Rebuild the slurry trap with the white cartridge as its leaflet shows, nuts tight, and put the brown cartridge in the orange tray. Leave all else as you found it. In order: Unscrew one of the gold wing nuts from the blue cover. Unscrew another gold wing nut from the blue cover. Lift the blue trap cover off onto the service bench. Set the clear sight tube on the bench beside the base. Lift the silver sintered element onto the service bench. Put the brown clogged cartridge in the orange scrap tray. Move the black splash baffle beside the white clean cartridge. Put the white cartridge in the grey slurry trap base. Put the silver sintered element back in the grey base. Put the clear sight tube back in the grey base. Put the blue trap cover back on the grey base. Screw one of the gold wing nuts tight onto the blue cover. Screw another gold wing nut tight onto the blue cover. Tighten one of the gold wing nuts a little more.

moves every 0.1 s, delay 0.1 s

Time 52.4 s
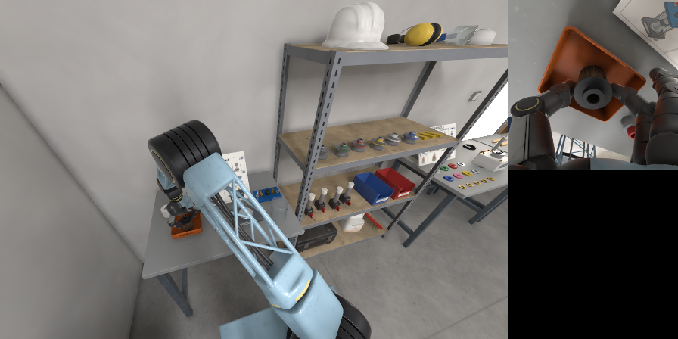C539 R413703394502600502569497572048t500463675i530595676m500534677r470608671e466555327

hold
Rt500510498m500486497
R500499500t500503499m500495499
Rt500499500m500501500
hold
Rt500499500
R500498500t500499500m500501500
R500491500t500497500m500502500
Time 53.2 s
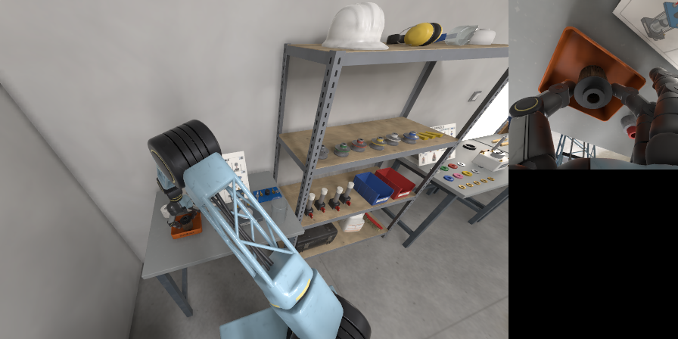C539 R413702394502600502569497572052t500461676i530595676m500536678r470608671e466555327

R501485499t500493500i500510495m500507500r500506496
R501488499t500495500i500519489m500506500r500507495
Ri500520488
Ri500518488r500506496
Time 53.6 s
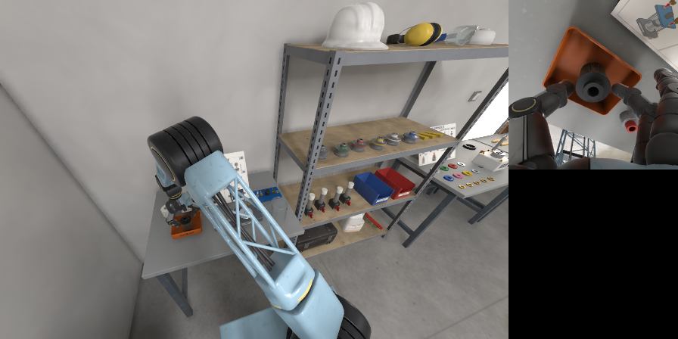C538 R413698393502600502569497572063t500456675i530608669m500542678r470612667e468552326

Ri500511492r500505496
Rt500501500i500508494m500499500r500511491
R501501500t500505500m500495500
R501502500
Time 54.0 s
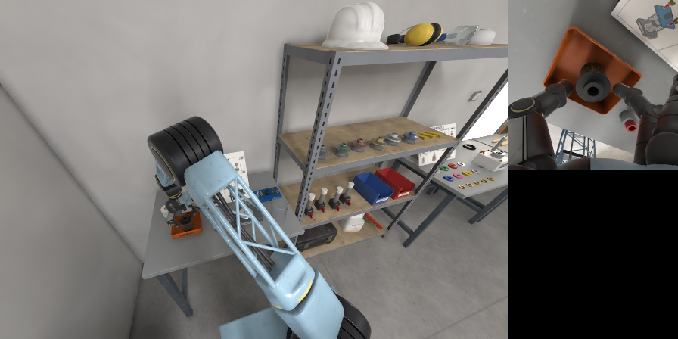C539 R413698394502600502569497572063t500456675i530624658m500542678r470621660e468552326

Rt500505500m500496500
Rt500504500m500496500
Rt500501500m500499500
Rt500503499i500500499m500494499r500499501
Rt500506499i500496503m500490498r500495504
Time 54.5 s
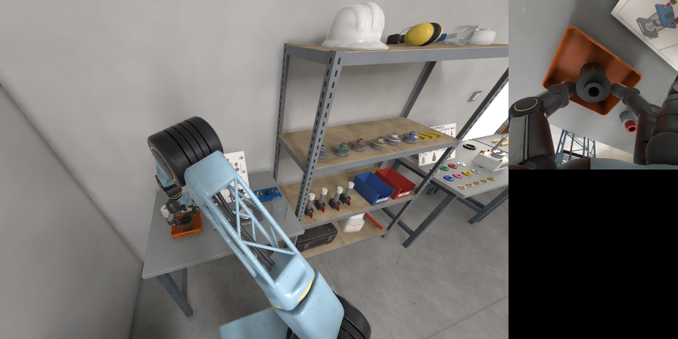C539 R414698393502600502569497572055t500460676i530623659m500539678r470625657e468552326

Rt500507499i500493506m500488498r500492507
Ri500493505r500493506
Rt500508499i500495504m500488498r500492506
Ri500495503r500491506
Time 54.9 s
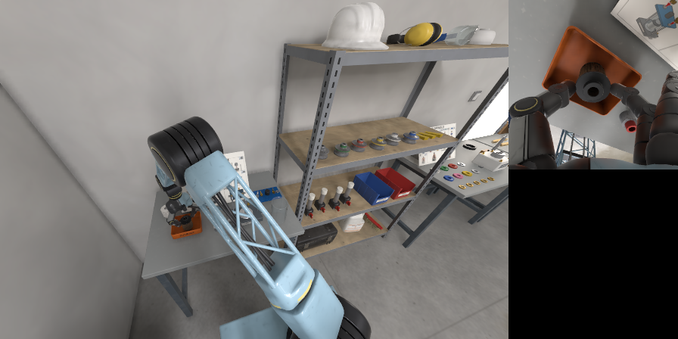C539 R414699393502600502569497572053t500460676i530613667m500537678r470617664e468552326

Ri500494504r500493505
R500499500i500495503r500492505
R500493500i500494503r500492505
R498487499
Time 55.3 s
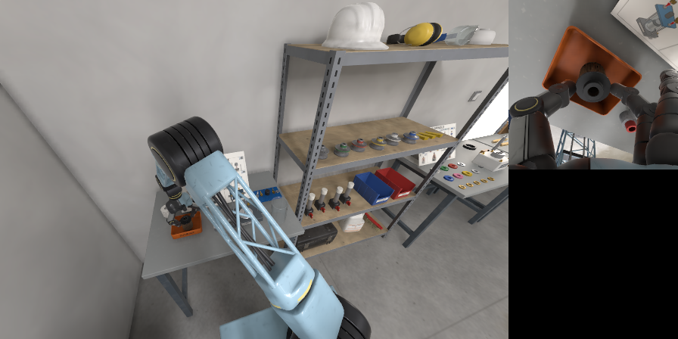C539 R414698393502600502569497572053t500461676i530606671m500537678r470607671e468552326

R490482494500496501500i500495503r500496502
R480480489500492500500i500494503r500497501
R469480484500488500500r500497501
R462482482500484500500r500496502
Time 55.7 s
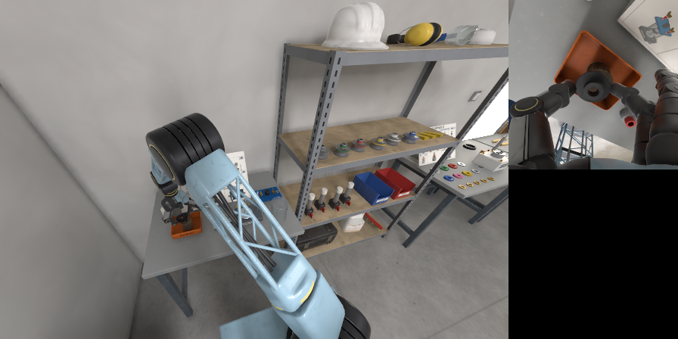C539 R407690390501600502563497578053t500461676i530599675m500537678r470601674e468549322

R462484485500482500500i500497501r500495502
R465486491500481500500
R469488497500482500500
R474491502500483500500
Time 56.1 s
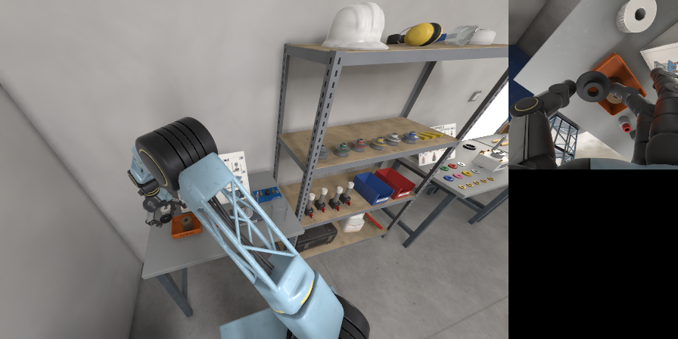C539 R391683385501600503540497592053t500461676i530595676m500537678r470595676e464552321

R479492507500484500500
R484492513500484500500
R488494518500483500500
R491495524500483501500
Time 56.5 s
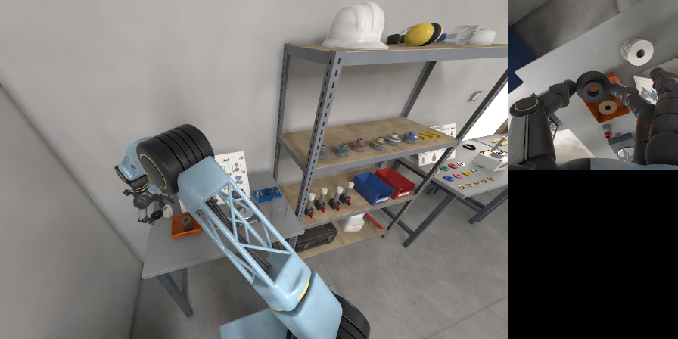C538 R383680389501600503515497599053t500461676i530595676m500537678r470595676e463557326

R493496531500482501500
R497496538500482500500
R501500542500482500500
R505504543500484501500
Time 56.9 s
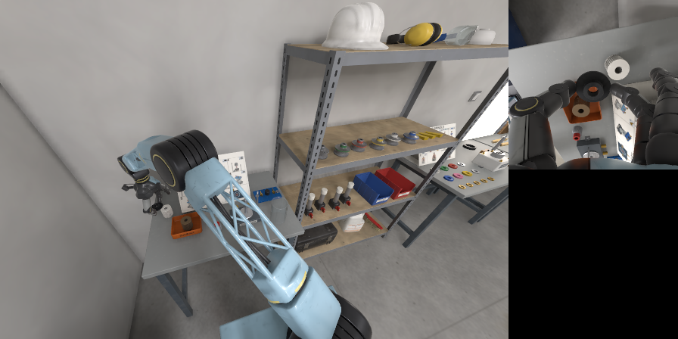C539 R380678404500600503487497599053t500461676i530595676m500537678r470595676e463566336

R506508534500489501500
R504509521500494500500
R501506508501497500500
hold
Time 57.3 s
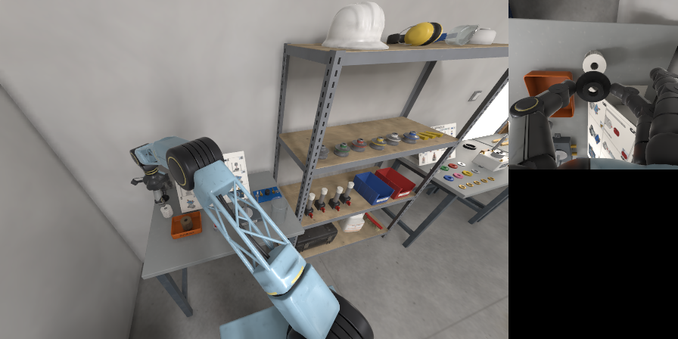C539 R382682416500600502473498596053t500461676i530595676m500537678r470595676e464573343

hold
hold
R498509499
R496518498
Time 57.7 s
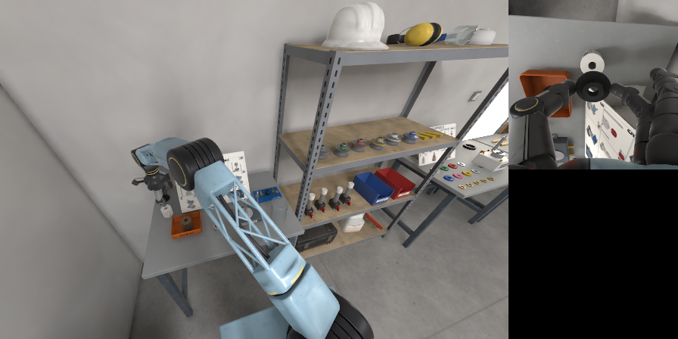C539 R382682416499600503472497596053t500461676i530595676m500537678r470595676e464573343

R494526498
R493529498
R495527499
R497522499
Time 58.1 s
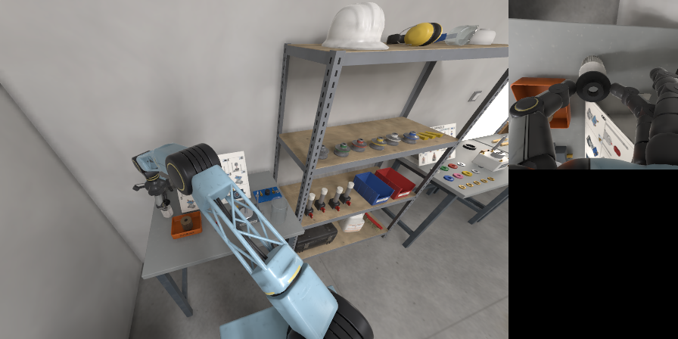C539 R379694415500600503472497596053t500461676i530595676m500537678r470595676e460580344

R499515499
R500510499e501505505
R500504500e503502504
Re501500502
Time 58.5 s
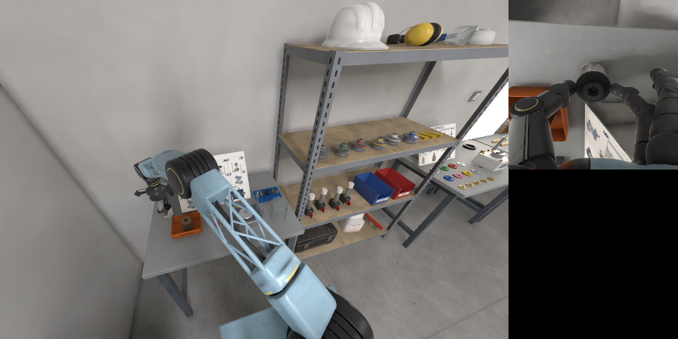C539 R379700415499600503472497596053t500461676i530595676m500537678r470595676e460583346

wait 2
Rt500506499i500499500m500491498
R500499500t500502500i500499500m500497500
Rt500499500i500501500m500501500
R500501500i500501500
